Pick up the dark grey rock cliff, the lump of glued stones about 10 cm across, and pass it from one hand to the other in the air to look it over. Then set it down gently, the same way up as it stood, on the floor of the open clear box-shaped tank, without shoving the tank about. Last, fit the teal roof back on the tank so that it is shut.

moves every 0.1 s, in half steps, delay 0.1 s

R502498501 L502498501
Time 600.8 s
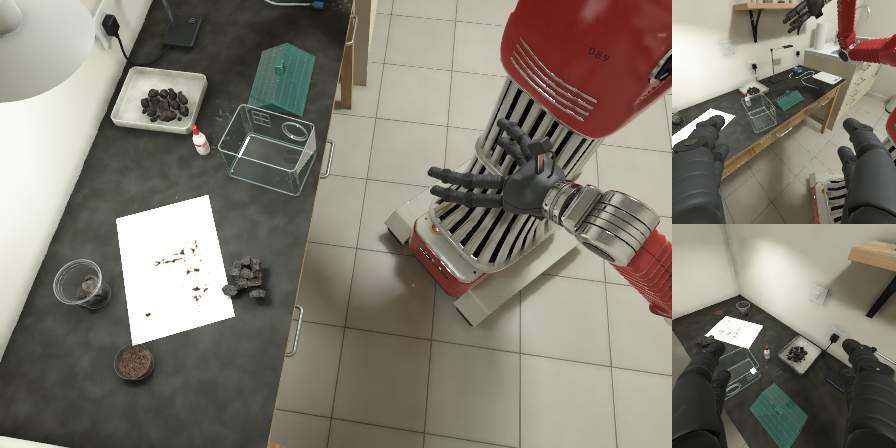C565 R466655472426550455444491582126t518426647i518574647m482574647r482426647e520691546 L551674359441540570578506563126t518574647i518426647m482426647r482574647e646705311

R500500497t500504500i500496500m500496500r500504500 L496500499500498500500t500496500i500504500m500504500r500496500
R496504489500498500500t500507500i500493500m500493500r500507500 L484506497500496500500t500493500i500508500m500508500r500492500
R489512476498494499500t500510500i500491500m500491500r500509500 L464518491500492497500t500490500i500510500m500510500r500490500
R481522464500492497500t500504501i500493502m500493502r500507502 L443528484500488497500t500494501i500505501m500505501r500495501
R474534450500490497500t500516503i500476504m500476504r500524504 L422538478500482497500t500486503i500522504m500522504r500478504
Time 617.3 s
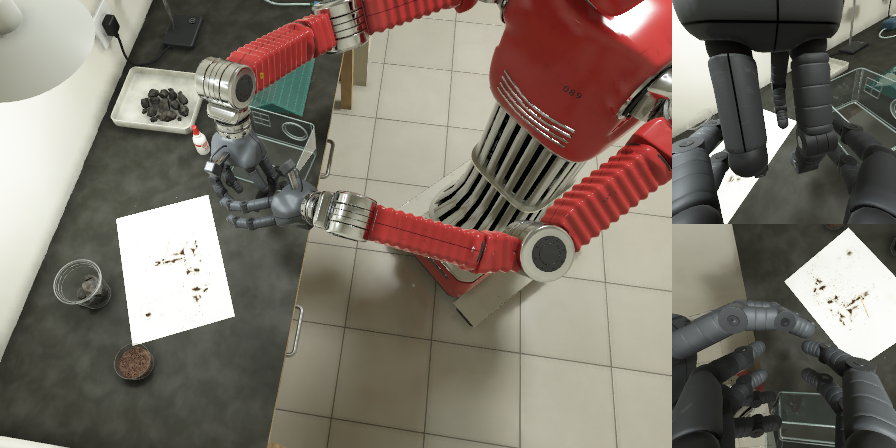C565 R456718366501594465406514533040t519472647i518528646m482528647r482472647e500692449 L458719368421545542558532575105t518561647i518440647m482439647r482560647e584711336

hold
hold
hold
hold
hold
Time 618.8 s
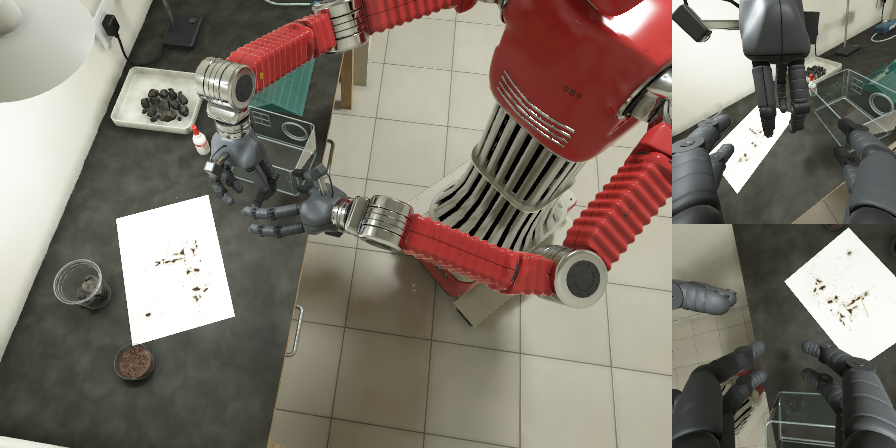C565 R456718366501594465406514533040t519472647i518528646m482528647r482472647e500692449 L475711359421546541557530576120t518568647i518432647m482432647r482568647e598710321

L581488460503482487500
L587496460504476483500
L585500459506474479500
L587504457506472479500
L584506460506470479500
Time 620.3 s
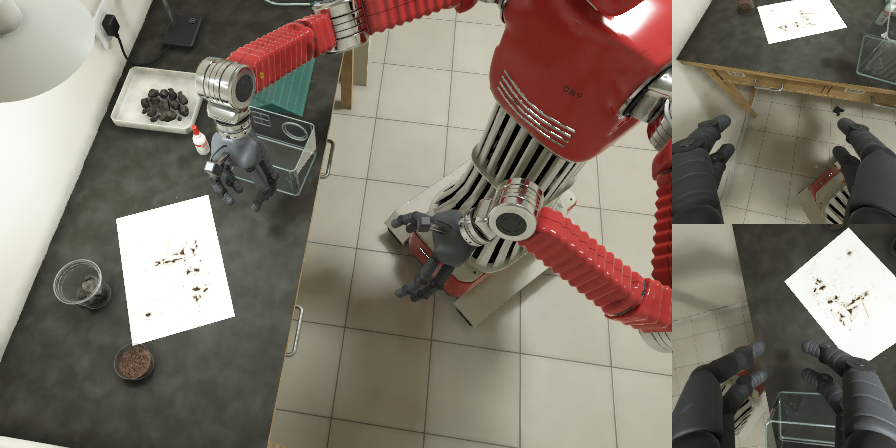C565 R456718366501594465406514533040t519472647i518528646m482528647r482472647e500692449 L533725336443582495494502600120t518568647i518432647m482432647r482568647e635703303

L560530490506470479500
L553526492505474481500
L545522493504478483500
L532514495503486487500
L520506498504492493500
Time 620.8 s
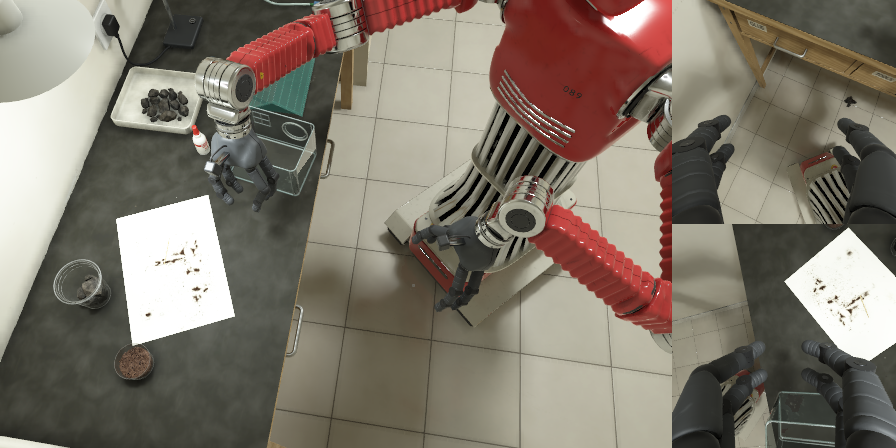C565 R456718366501594465406514533040t519472647i518528646m482528647r482472647e500692449 L546731333457590488474500597120t518568647i518432647m482432647r482568647e639703302

L508500499
L503498500500498500500
hold
hold
R509500495502496501500t500498500i500502500m500502500r500498500 L501490493
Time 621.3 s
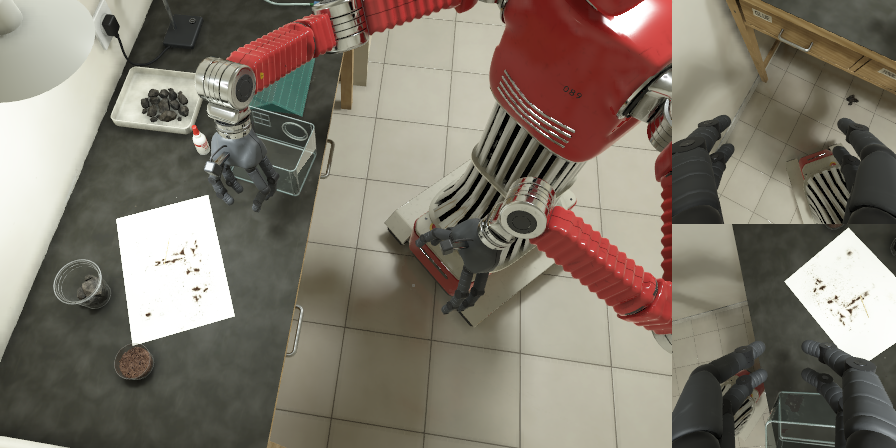C565 R456718366501594465406514533040t519472647i518528646m482528647r482472647e500692449 L547732333459591488471500596120t518568647i518432647m482432647r482568647e640703302

R521502484502490501500t500495500i500506500m500505500r500495500 L501484480
R539506468503482505500t500492500i500509500m500508500r500492500 L501472457499500502500
R552510455505476507500t500490500i500511500m500510500r500490500 L501462439
R569514440506468508500t500489500i500511500m500511500r500489500 L500450420500500503500
R577516434506464508500t500489500i500511500m500512500r500488500 L500448412499500504500
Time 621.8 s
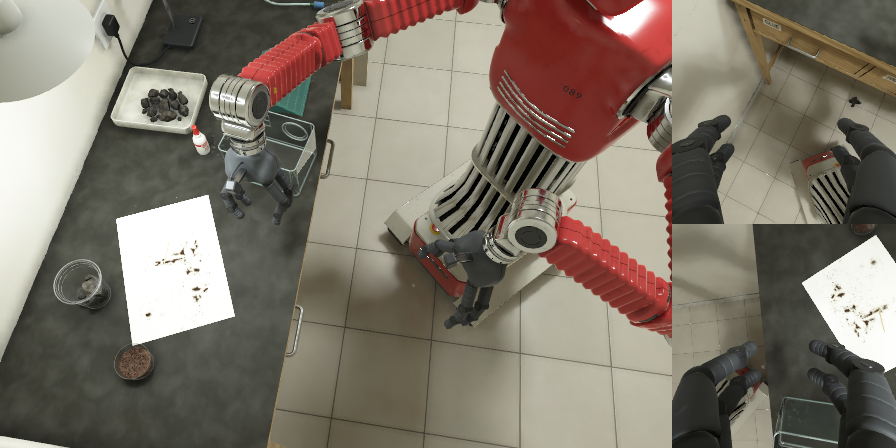C565 R464721359503595468402510520060t519462647i518538646m482537647r482463647e502692445 L547727323459590488471500596120t518568647i518432647m482432647r482568647e642701301

R580518431508462509500t500489500i500511500m500512500r500488500 L500450418
R577518434508464509500t500489500i500512500m500512500r500488500 L500458433
R580522434506464508500t500489500i500512500m500511500r500489500 L501466452499500502500
R578526439502468507500t500489500i500512500m500511500r500489500 L501482473
R576540451495474503500t500489500i500511500m500511500r500489500 L500490490
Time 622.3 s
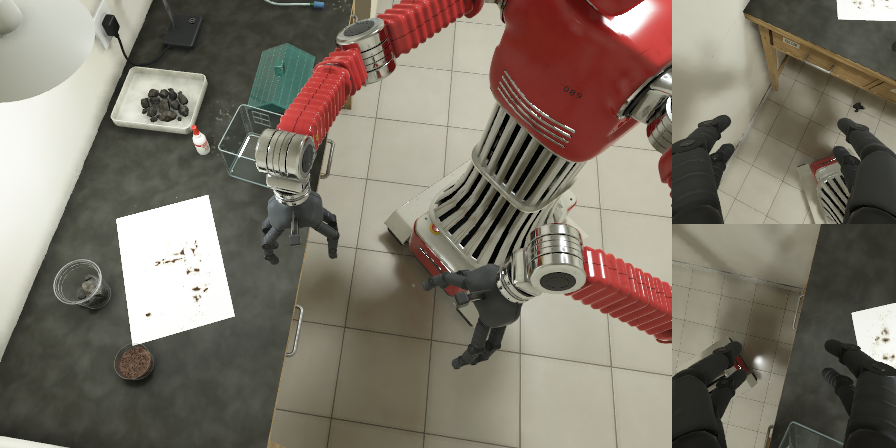C565 R484727341505597476401502487096t519444647i518556647m482555647r482445647e513690430 L547717305457589488472500596120t518568647i518432647m482432647r482568647e646697301

R572554463486482499500t500488500i500511500m500511500r500489500
R569572476478490495500t500490500i500511500m500511500r500489499e482596532
R568580483472494493500i500509499m500510499r500490499
R571584486469496490500t500495500i500505500
R570586487469496490500
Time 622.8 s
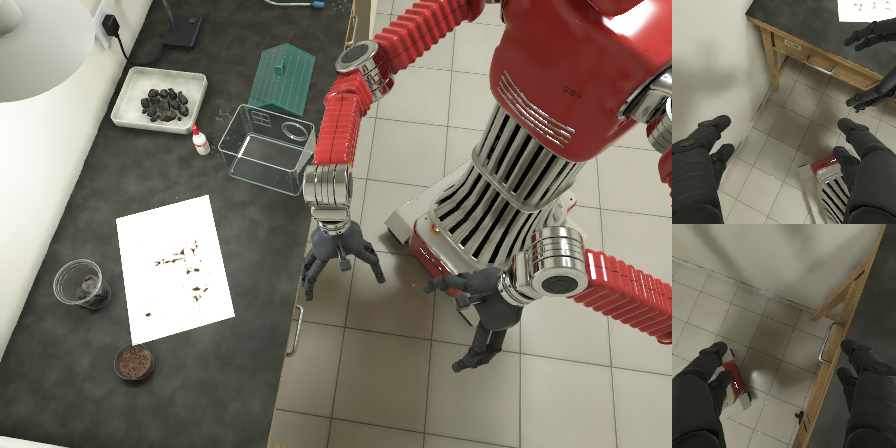C565 R503744333510592461403500475126t519428647i518572646m482573647r482427646e513708432 L546716304457589487472500596120t518568647i518432647m482432647r482568647e646697300

R570588487469496490500
R570588487469496490500
R570588487468498489500e530600542
R573590487468498489500e540600540
R571590486468496492500e545592537
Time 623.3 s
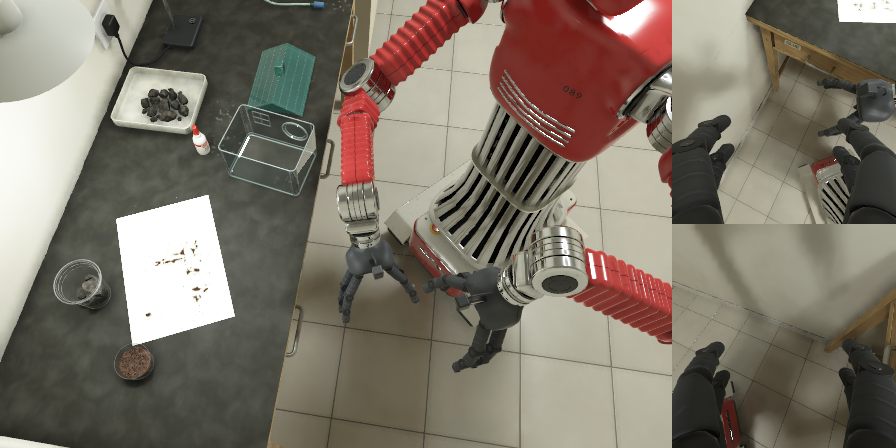C565 R521767328519576438404501472126t519425647i518574647m482574646r482426646e515734444 L546716304457589487472500596120t518568647i518432647m482432647r482568647e646697300

R571590486468496492500e550584533
R571590486469496490500e557576528
R570590487469498490500e562570525 L502496501499500502500
R559588494475500493500e559560520
R547588505481502495500
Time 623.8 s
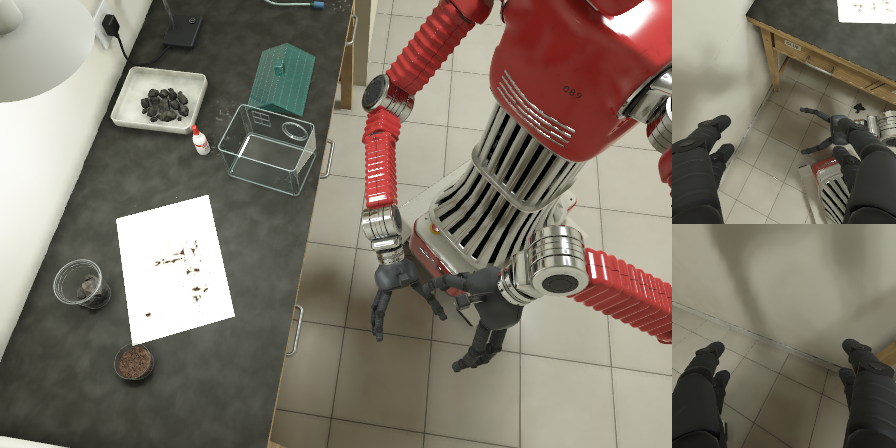C565 R541793324527554420405501469126t519425647i518574647m482574646r482426646e532757453 L546716304456589487472500596120t518568647i518432647m482432647r482568647e646697300

R524580525493506496500
R505578545507510498500
R486574561518514500500
R476576571524518502500
R471576574527518501500
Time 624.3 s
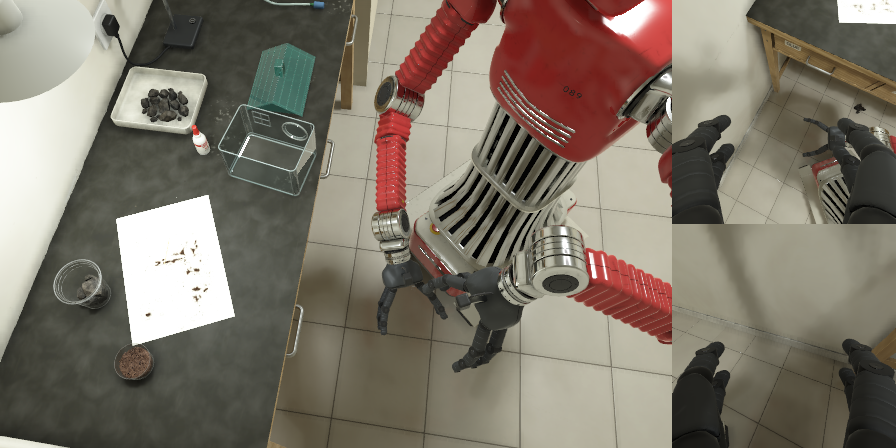C565 R541814335520559421402504478126t519425647i518574647m482574646r482426646e537765462 L546716304456589487472500596120t518568647i518432647m482432647r482568647e646697300

R468576574529518503500e514518540
R469572573527518501500
R469576576529518503500
R469574573529518503500
R469574573529518503500
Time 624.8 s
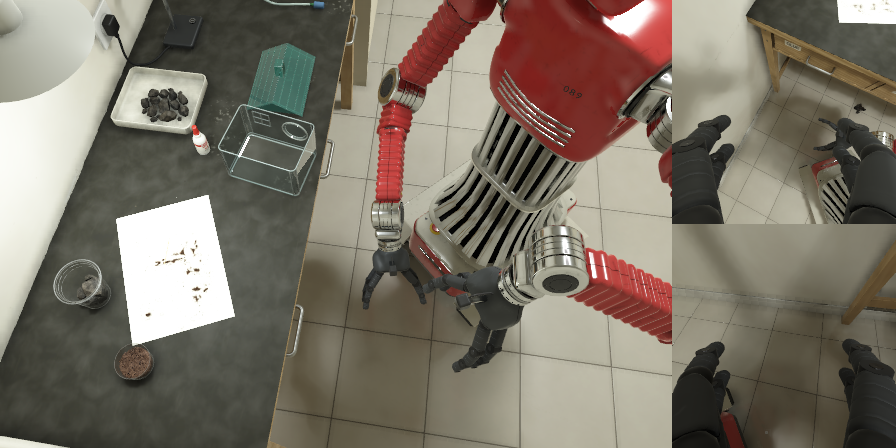C565 R533833353508575435400505494126t519425647i518574647m482574646r482426646e539768470 L546716304456589487472500596120t518568647i518432647m482432647r482568647e646697300

R470574571527518501500
R470574571527518501500
R470574571527518501500
R469574573529518503500
R473566565526516503500
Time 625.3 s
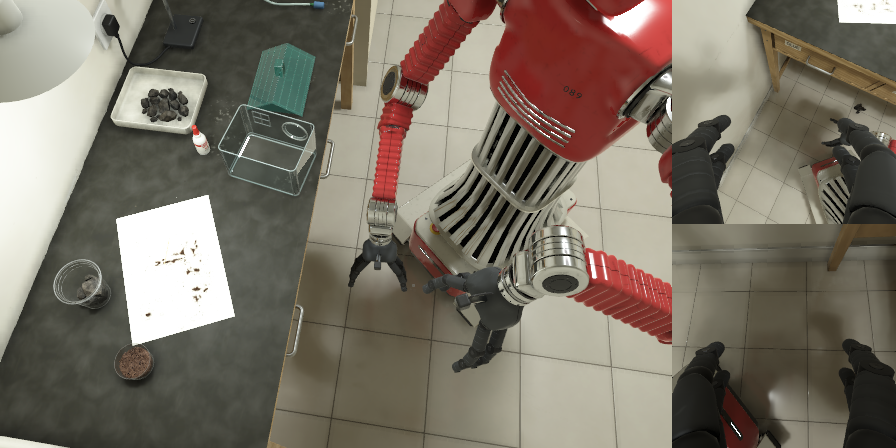C565 R525853372498589454401504511126t519425647i518574647m482574646r482426646e541770474 L546716304456589487472500596120t518568647i518432647m482432647r482568647e646697300

R479556555522514502500
R485536537514510501500e512504492
R492520522509506502500
R497508510
hold
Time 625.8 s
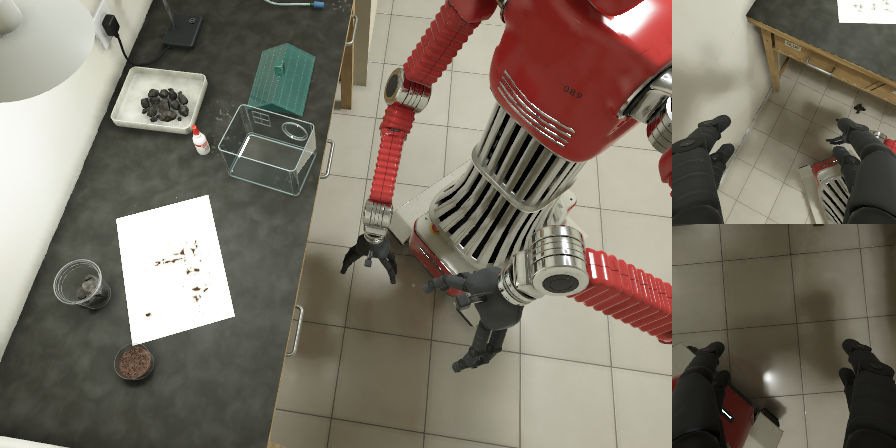C565 R520865383493595468402500521126t519425647i518574647m482574646r482426646e543771472 L546716304456589487472500596120t518568647i518432647m482432647r482568647e646697300

hold
hold
hold
R500496500
R498496499
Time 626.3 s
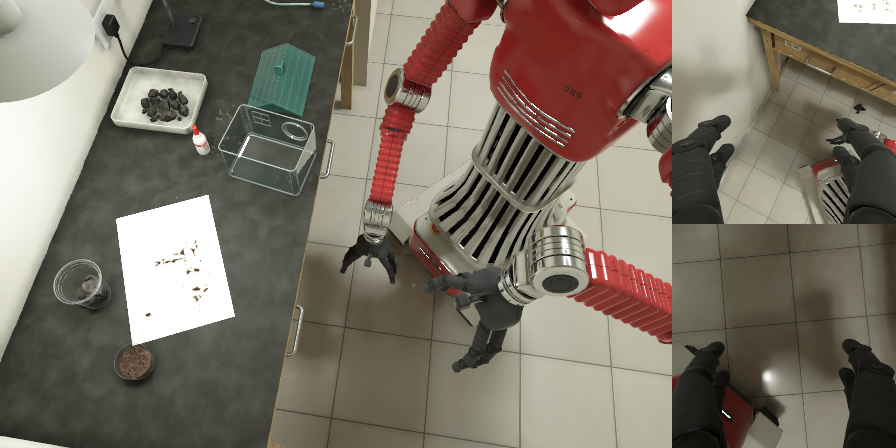C565 R520865383493595468402500521126t519425647i518574647m482574646r482426646e543771472 L546716304456589487472500596120t518568647i518432647m482432647r482568647e646697300

hold
hold
hold
R502500501 L502500501
R502508501e491506498 L502506501e498512499
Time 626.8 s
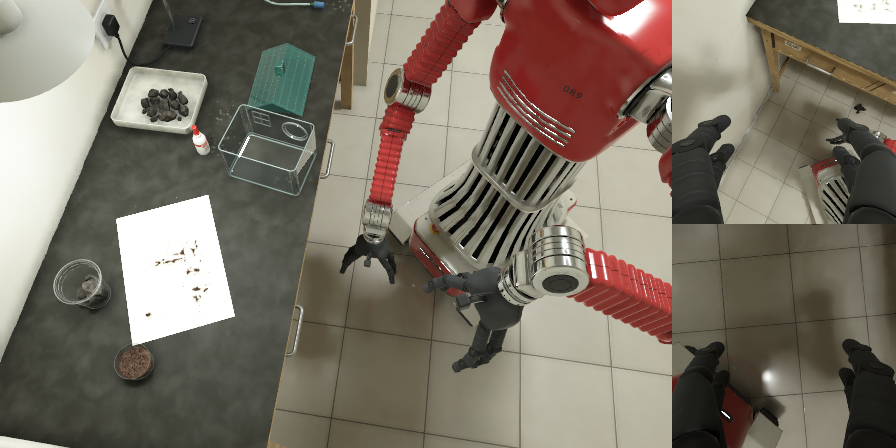C565 R520865383493595468402500521126t519425647i518574647m482574646r482426646e543771472 L546716304456589487472500596120t518568647i518432647m482432647r482568647e646697300

R503518503501500498500e484514500 L502518501e497524497
R502526501e480526502 L500528500501500498500e494538495
R503534503e482536503 L500536500e492546494
R502544501e483540502 L500544500e495554493
R502550501e485542496 L500550500e498556493
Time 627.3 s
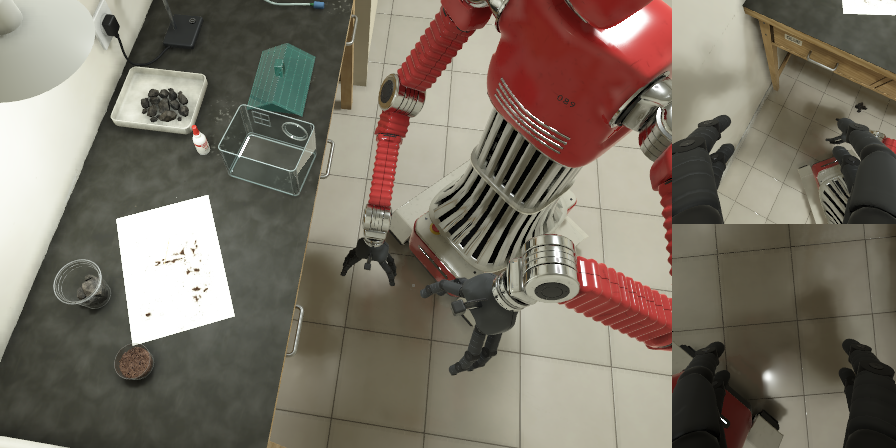C565 R521873384494595469402501521126t519425647i518574647m482574646r482426646e540775472 L546724304457589488472500596120t518568647i518432647m482432647r482568647e645704300

R502552501e487542494 L503552500e498556493
R502546501e487544500 L502548501e496554492
R502540501e487544503 L502540501e494550492
R502540501500500500500e487544503 L502538501e494550492
R500538500e487544503 L500538500e494548492
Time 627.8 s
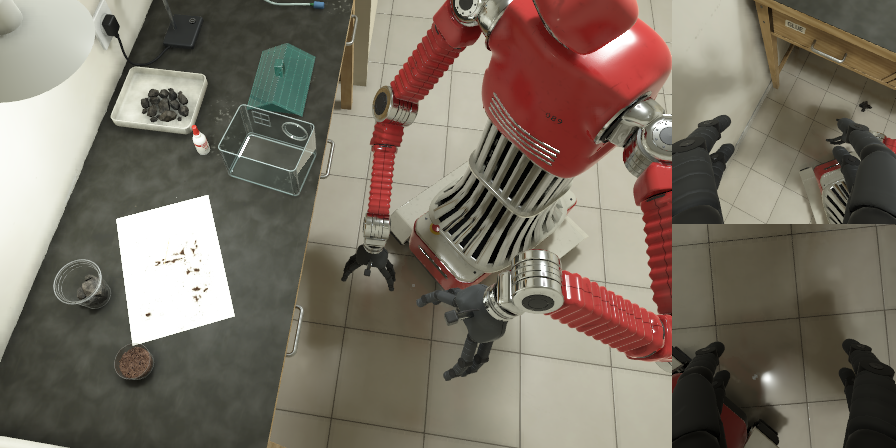C565 R521887384494595469402501521126t519425647i518574647m482574646r482426646e536789472 L546738304457589487472500596120t518568647i518432647m482432647r482568647e644721297

R502540501e487546503 L500540500501500498500e494548492
R502540501e489546504 L502540501e494548492
R500540500e489546501 L502542501e495550491
R500540500e487546503 L502540501e495550491
R502542501e489548501 L500542500e495552491
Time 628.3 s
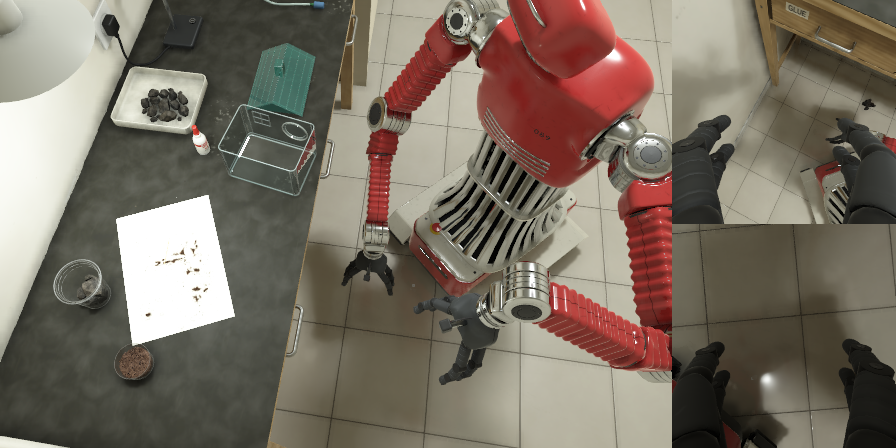C565 R521898384494595469402501521126t519425647i518574647m482574646r482426646e533800473 L546749304458590488472499596120t518568647i518432647m482432647r482568647e643733295

R502540501e490546502 L500538500e495550491
R500536500e490544502 L502536501e494548492
R500536500e489544504 L502536501e495546491
R500538503e489546504 L502538501e495548491
R502542501e489548501 L502542501e495552491
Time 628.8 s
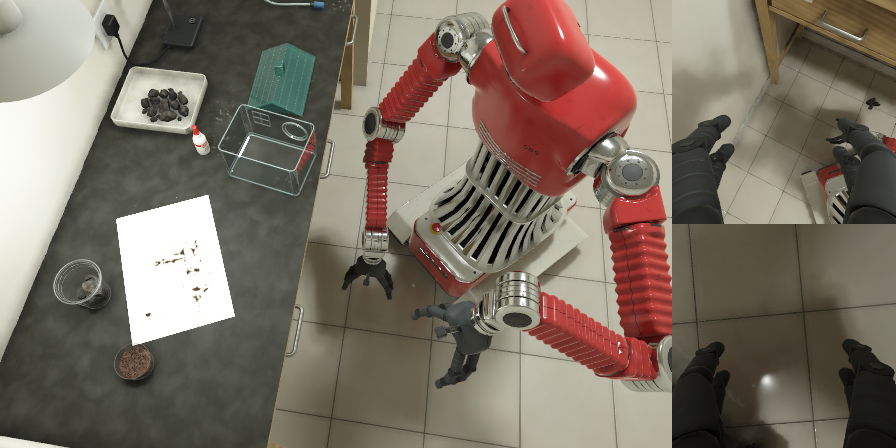C565 R521909384494595469402501521126t519425647i518574647m482574646r482426646e530812474 L546760304458590488471500596120t518568647i518432647m482432647r482568647e641745293

R500540500500500500500e490546500 L502540501e494552492
R500534497e489544501 L502534501e494546492
R498538499e489546501 L500538503e492548491
R498540499e489546501 L500538500e492550491
R500540500e490548502 L502540501e494552492
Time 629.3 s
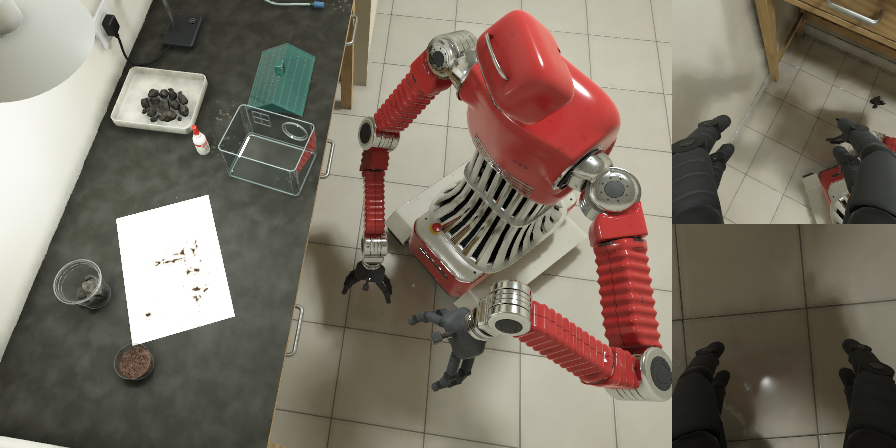C565 R521919384494595469402501521126t519425647i518574647m482574646r482426646e528822474 L546770304458590488472500596120t518568647i518432647m482432647r482568647e640756291

R498536499e489546504 L502536501e495550491
R497538500e487546503 L502536501499500502500e492552491
R498534499e486544504 L502532501e492550491
R497526497499500502500e485544506 L503526503e489546491
R495516496e486532504 L503516503e491534492
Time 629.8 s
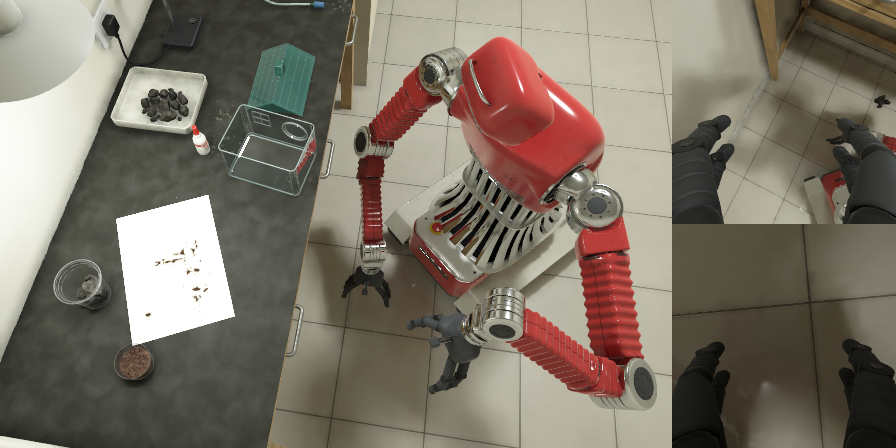C565 R521929384494595469402501521126t519425647i518574647m482574646r482426646e525834475 L546780304457589487472500596120t518568647i518432647m482432647r482568647e638769289

R497508497e490518502 Le493522496
R497496497499500502500e496502499 L502496501499500502500
hold
R502500501
hold
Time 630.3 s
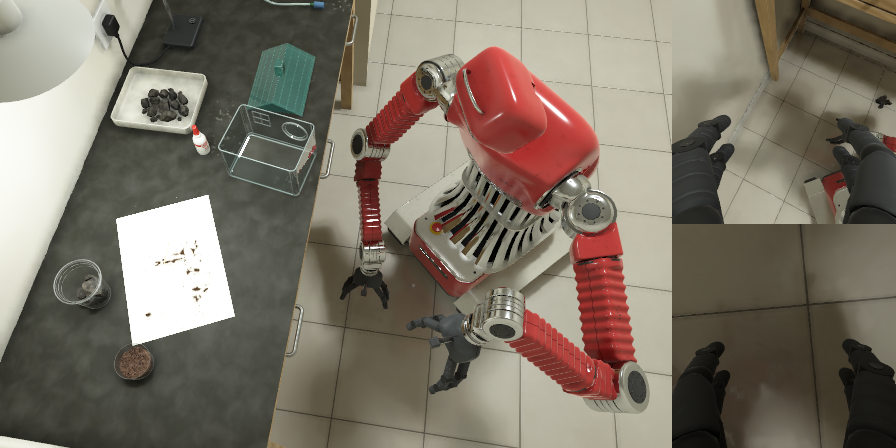C565 R520930383493595468402500521126t519425647i518574647m482574646r482426646e522838476 L547781305456589487472500596120t518568647i518432647m482432647r482568647e637773288

hold
R492498506500504500500
R480498518500510500500
R461496532498518499500
R445496545497526500500
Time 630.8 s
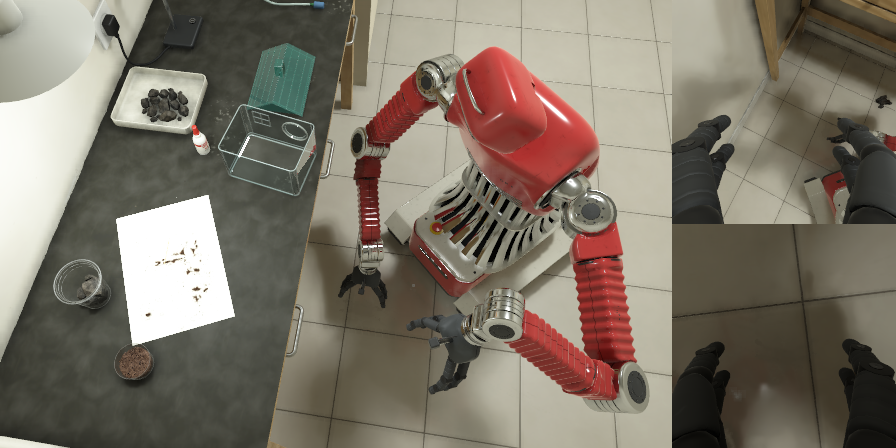C565 R517930386492595469403500525126t519425647i518574647m482574646r482426646e522838477 L547781304456589487471500596120t518568647i518432647m482432647r482568647e637773288

R430496557497532500500
R424496565497538500500
R419494565497540500500
R419494568497540500500
R419494565496538502500
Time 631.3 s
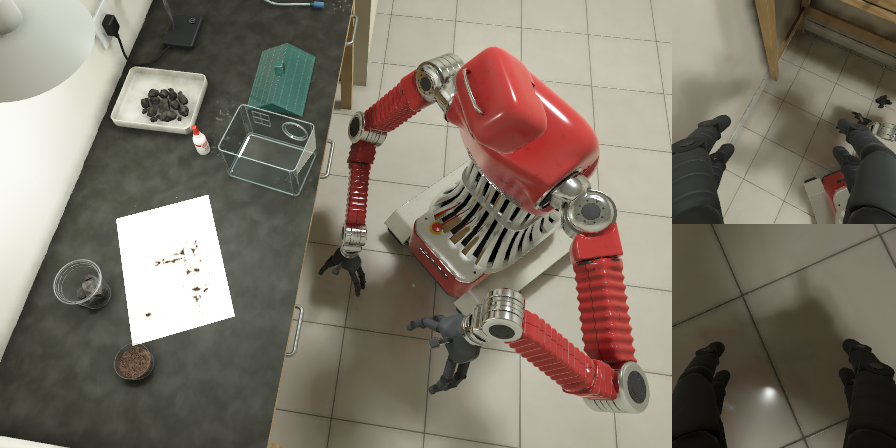C565 R498930401483594470416501554126t519425647i518574647m482574646r482426646e520835488 L547781304456589487471500596120t518568647i518432647m482432647r482568647e637773288

R417496567496538502500
R417496567497540500500
R420494566497540500500
R426494566497538500500
R430496564497538500500
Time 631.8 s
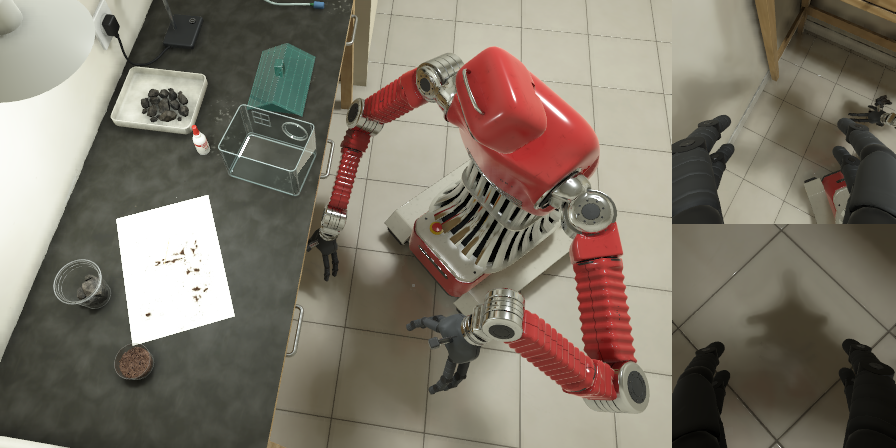C565 R475929420472593476442504581126t519425647i518574647m482574646r482426646e519831499 L547781304456589487471500596120t518568647i518432647m482432647r482568647e637773288

R439494562497538500500
R451494560497538500500
R455494561497540500500
R460494558496540502500
R465496556497538500500
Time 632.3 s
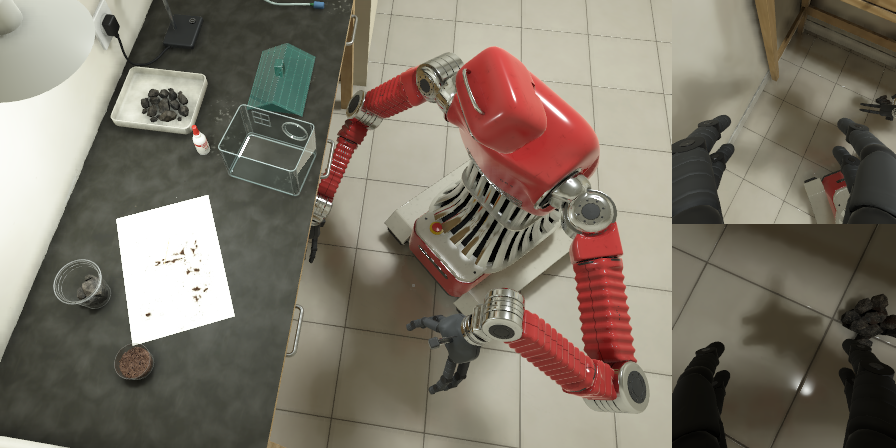C565 R462928434466593483471506595126t519425647i518574647m482574646r482426646e519830503 L547781304456589487471500596120t518568647i518432647m482432647r482568647e637773288

R465496559497538500500
R463494558497538500500
R464494561497540500500
R462492557497540500500
R463494558499538502500
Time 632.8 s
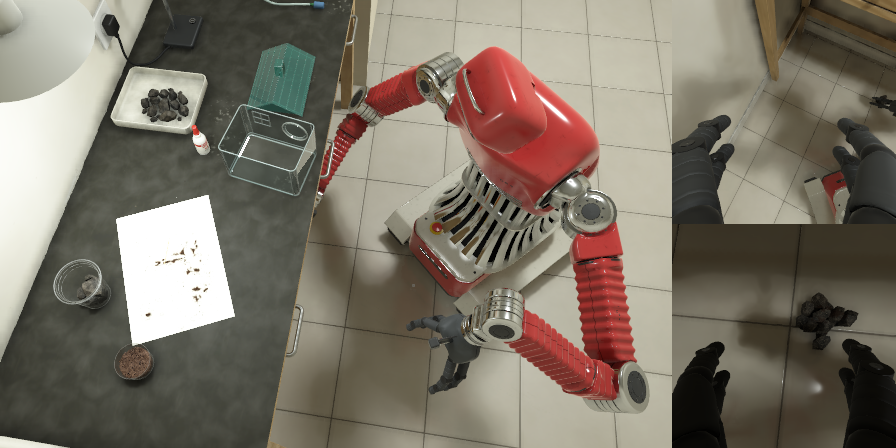C565 R452927451462592494508509599126t519425647i518574647m482574646r482426646e521830506 L547781304456589487471500596120t518568647i518432647m482432647r482568647e637773288

R467494553499534502500
R473496545499528502500
R479496532497522500500
R489496517500512500500
R495496506500506500500
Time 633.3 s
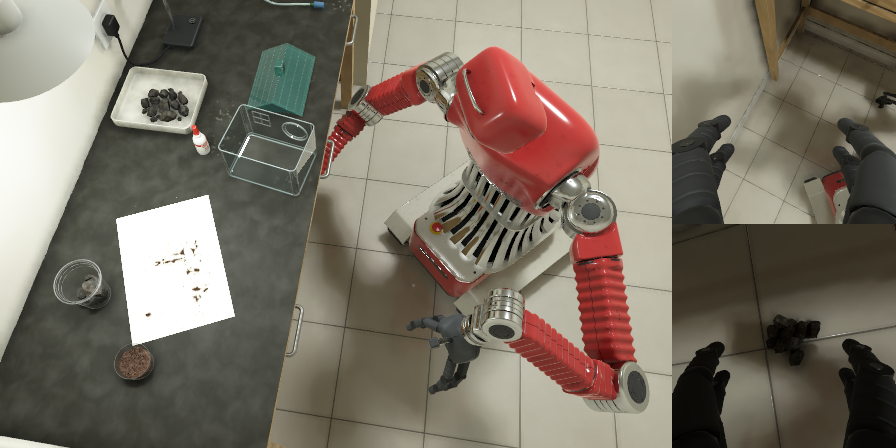C565 R445927461461592502531511595126t519425647i518574647m482574646r482426646e521829506 L547781304456589487471500596120t518568647i518432647m482432647r482568647e637773288

hold
hold
hold
R497508500t500503500i500499500m500498501r500502501
R493520499501500498500t500506502i500493503m500491503r500508503
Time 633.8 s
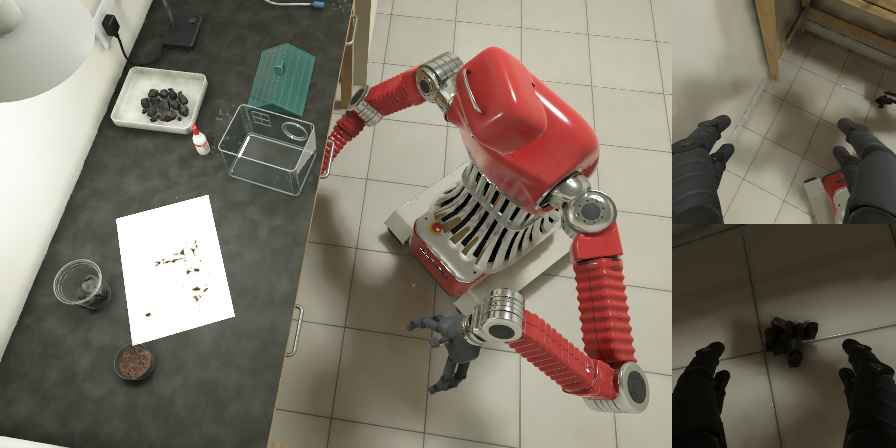C565 R445927461461592502531511594126t519426647i518574647m482574646r482426646e521829506 L547781304456589487471500596120t518568647i518432647m482432647r482568647e637773288

R487538500504500495500t500501500i500499500m500498500r500502500
R481550498504502495500t500502500i500497501m500497501r500503501
R482554500504502495500t500508502i500488503m500488503r500512503
R483548499503500497500t500500499i500501499m500501499r500499499
R486540501t500503501i500495501m500494501r500506501e474498437
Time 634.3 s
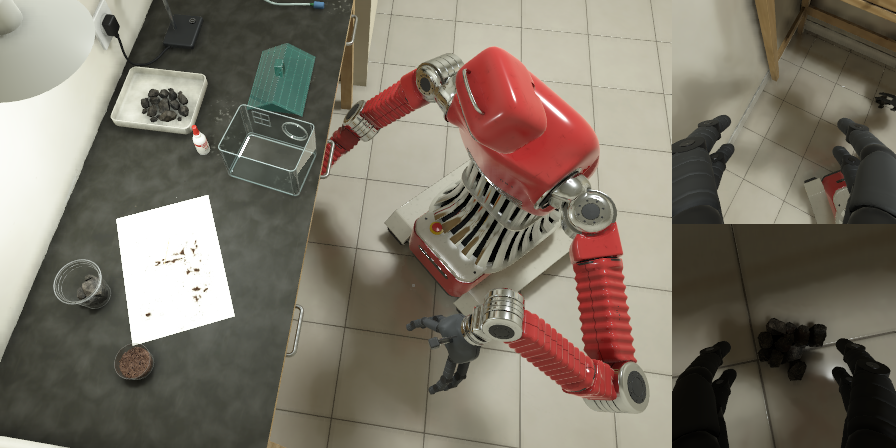C565 R441940461465594505532507594115t519434648i518564650m482563649r482436649e516832490 L547782304456589487471500596120t518568647i518432647m482432647r482568647e637773288

R489532501t500495498i500507497m500508497r500493497e474494443
R490520502502500501500m500506498e480494455
R494510501i500505498e487496469
hold
hold
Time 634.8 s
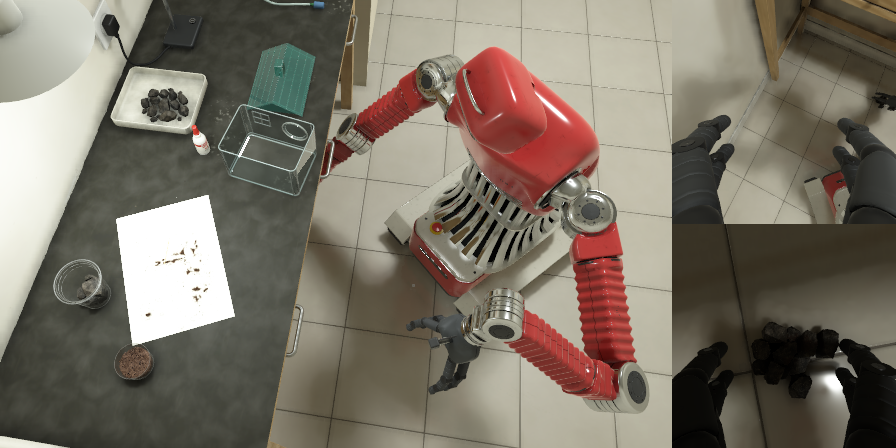C565 R439946462465593506532506595126t519429647i518571647m482571647r482430647e512831481 L547782304456589487471500596120t518568647i518432647m482432647r482568647e637773288

hold
hold
Rt500505500i500497500m500497500r500504500
Rt500509500i500494500m500493500r500507500
Rt500511500i500491500m500490500r500510500
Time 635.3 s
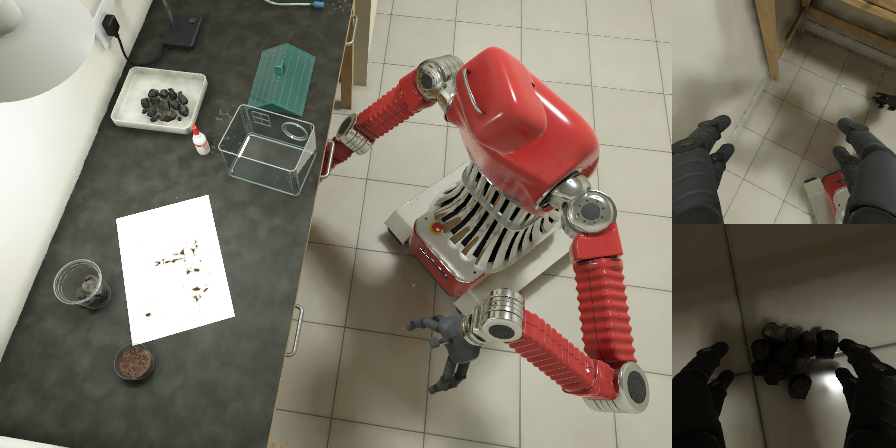C565 R439946462465593506532506595121t519432647i518569647m482569647r482432647e512831481 L547782304456589487471500596120t518568647i518432647m482432647r482568647e637773288

Rt500510500i500490500m500490500r500510500
Ri500494500m500490500r500510500
Rt500505500i500503500m500489500r500510500
Rt500505500m500489500r500511500
Rt500506500m500489500r500511500
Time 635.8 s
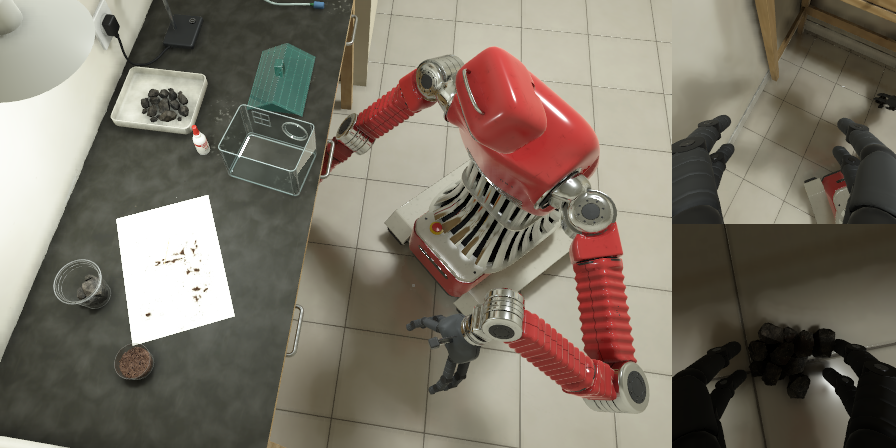C565 R439946462465593506532506594102t519446647i518564647m482550647r482449647e512831481 L547781304456589487471500596120t518568647i518432647m482432647r482568647e637773288

Rt500507500m500489500r500512500
Rt500507500m500489500r500512500
Rt500506500m500488500r500499500
Rt500506500m500493500
Rt500506500m500501500
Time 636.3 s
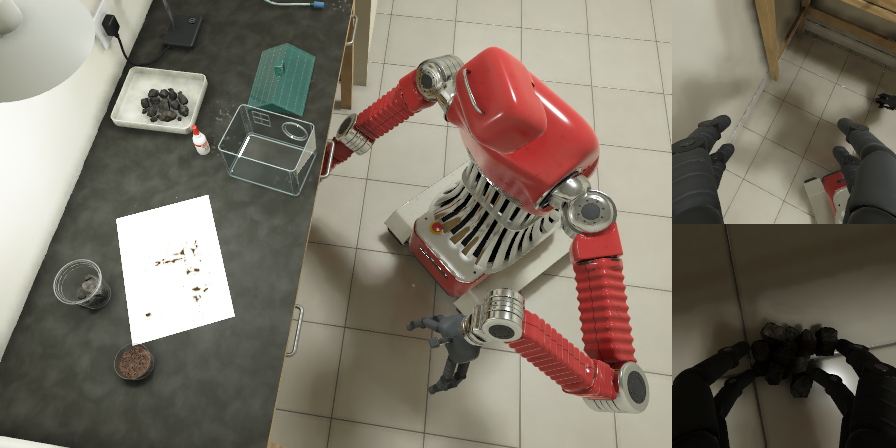C565 R439946462465593506532506595094t519456647i518565647m482537647r482456647e512831481 L547782304456589487471500596120t518568647i518432647m482432647r482568647e637773288

Rt500497500i500496501m500496499r500505500
Rt500502500i500485503m500486498r500516499
Rt500510499i500475503m500477495r500524496
Rt500513499i500473502m500476494r500526495
hold
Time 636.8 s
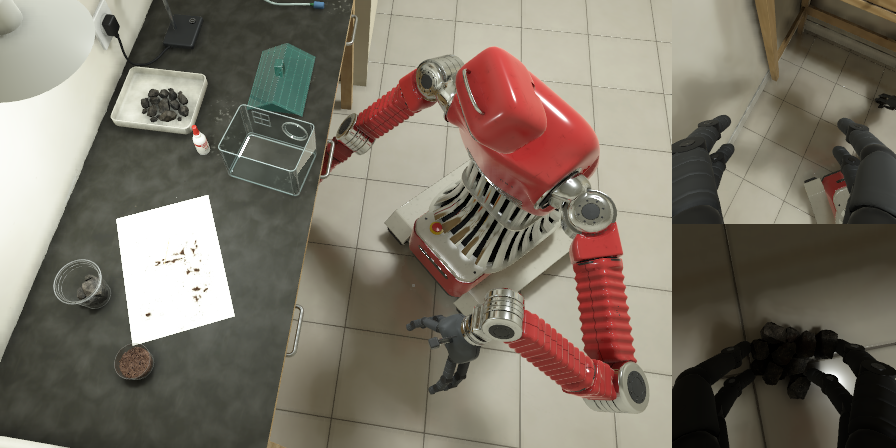C565 R439946462465593506532506595088t519457647i518561648m482534647r482457647e512831481 L547782304456589487471500596120t518568647i518432647m482432647r482568647e637773288

Rr500526495
hold
hold
R500492500
R500486500
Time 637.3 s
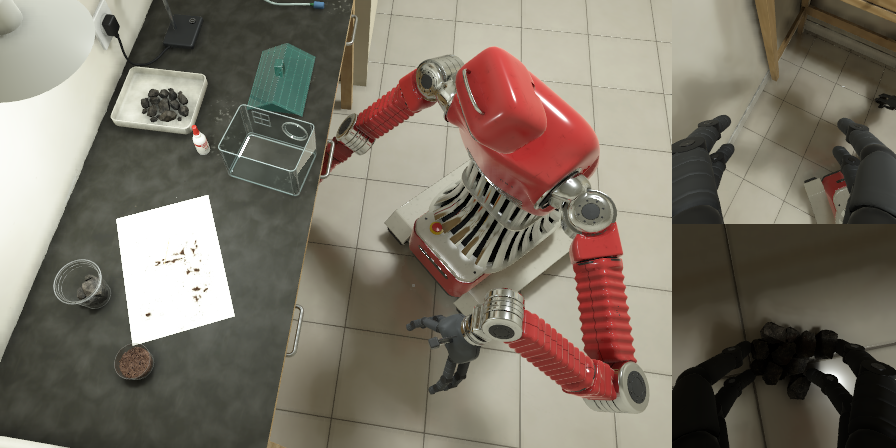C565 R439946462465593506532506594088t519457647i518561648m482534646r482458647e512831481 L547782304456589487471500596120t518568647i518432647m482432647r482568647e637773288

R502476501 L502496501
R505468497
R513462487498496499500
R520460475497490497500
R536462459496482499500
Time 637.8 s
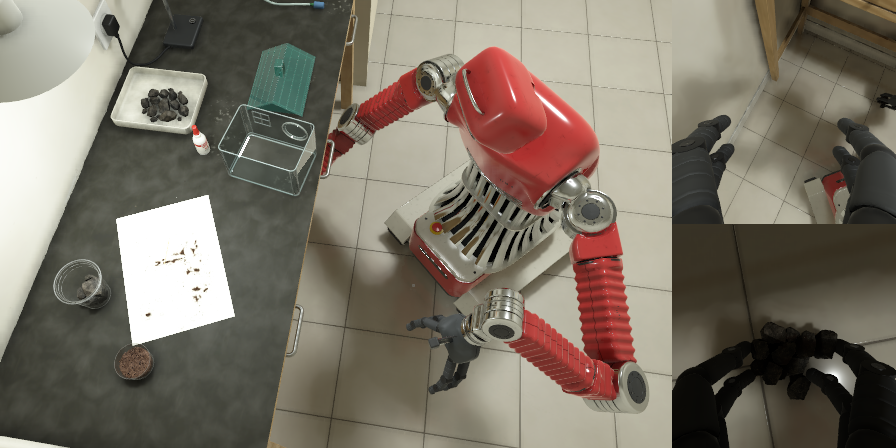C565 R440939460465594505530507595088t519457647i518561648m482534646r482458647e513830490 L547781304456589487471500596120t518568647i518432647m482432647r482568647e637773288

R547468443494474498500
R557476427493468496500
R561480418491464495500
R569484412489460494500
R568482411489460494500
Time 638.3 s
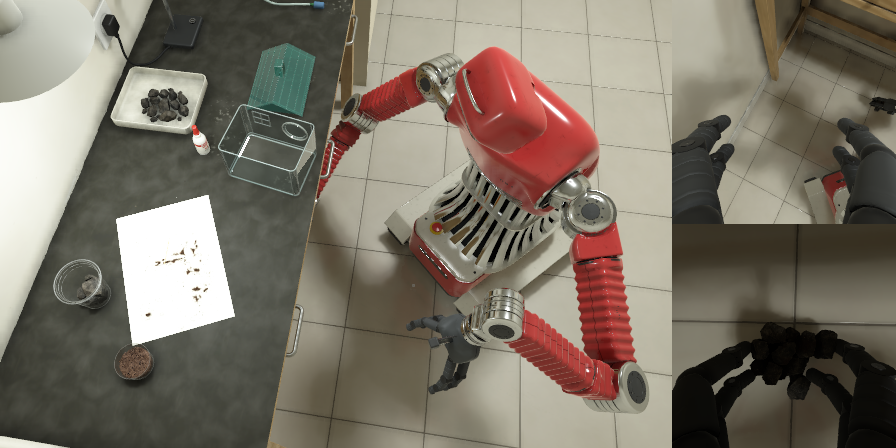C565 R456933440469595488501513599088t519457647i518561648m482534646r482458647e516829499 L547781304456589487471500596120t518568647i518432647m482432647r482568647e637773288

R566482409491462495500
R565482411491462495500
R569484409491462495500
R568486413493462496500
R575490411496462499500
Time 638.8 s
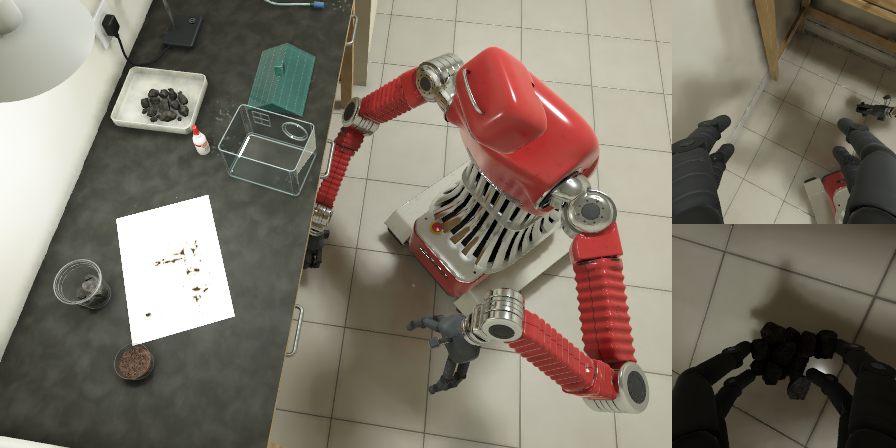C565 R474930417480594473469520593088t519457647i518561648m482534646r482458647e516831495 L547781304456589487471500596120t518568647i518432647m482432647r482568647e637773288

R574492413500462500500
R578496414503464503500
R577498415505466504500
R581502416505466504500
R578502417506464505500
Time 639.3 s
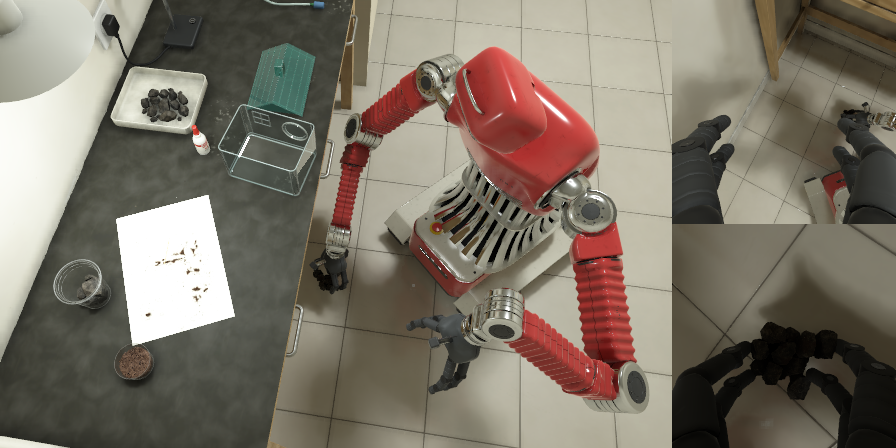C565 R494931394488595470440517579088t519457647i518561648m482534646r482458647e518835482 L547781304456589487471500596120t518568647i518432647m482432647r482568647e637773288

R577502418506466505500
R576500420507468504500
R566500432507472504500
R553498445505476504500
R533496465503484503500
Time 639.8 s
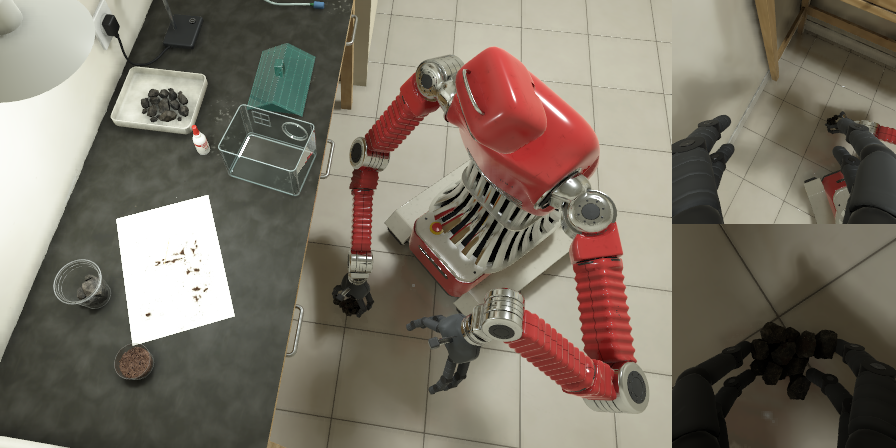C565 R510932377491596473422510562088t519457647i518561648m482534646r482458647e521837467 L547781304456589487471500596120t518568647i518432647m482432647r482568647e637773288

R522496479502490501500
R509496492
hold
hold
hold
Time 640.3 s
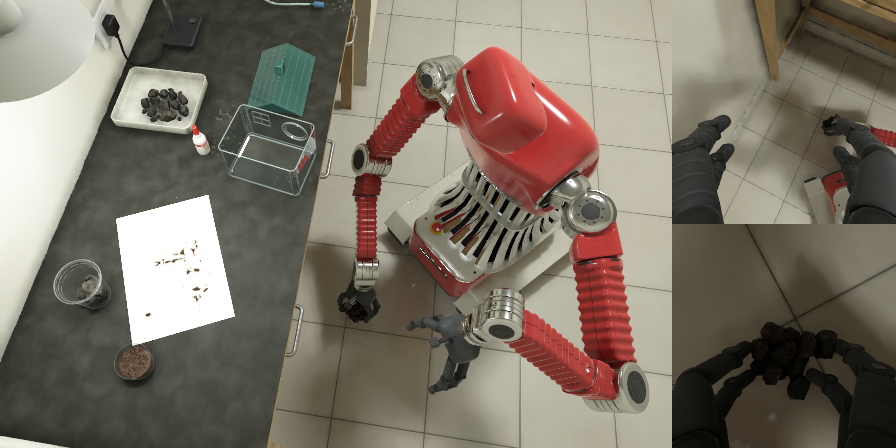C565 R514932373492596473418509557088t519457647i518561648m482534646r482458647e523837461 L547781304456589487471500596120t518568647i518432647m482432647r482568647e637773288

R498492499 L502494501
R497484497e498488499 L502484501e500492503
R497472497499500502500e497474497 L502472501499500502500e502482504
R497462497e498460496 L503462503e504470508
R498454499i500476502m500479495e501452496 L503456503e505460509
